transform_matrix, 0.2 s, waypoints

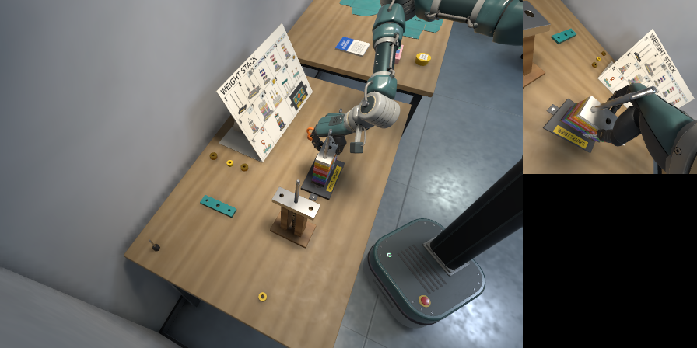R 403 -364 160, -11 -8 -99, 63 -78 -1, 38, tips 16 12 125, 23 65 125, 5 64 125, -10 41 58, -21 38 54. Base. Camera 810 81 868, -22 -52 -82, -90 44 -4
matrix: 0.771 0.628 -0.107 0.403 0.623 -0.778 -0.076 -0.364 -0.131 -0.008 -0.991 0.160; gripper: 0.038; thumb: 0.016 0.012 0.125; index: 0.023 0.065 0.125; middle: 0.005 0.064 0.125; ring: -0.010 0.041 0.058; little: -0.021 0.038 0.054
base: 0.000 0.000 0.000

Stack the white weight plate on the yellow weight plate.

matrix: 0.771 0.627 -0.110 0.403 0.623 -0.779 -0.074 -0.364 -0.132 -0.011 -0.991 0.160; gripper: 0.018; thumb: 0.015 0.020 0.124; index: 0.023 0.067 0.124; middle: 0.005 0.067 0.124; ring: -0.010 0.040 0.059; little: -0.020 0.038 0.054
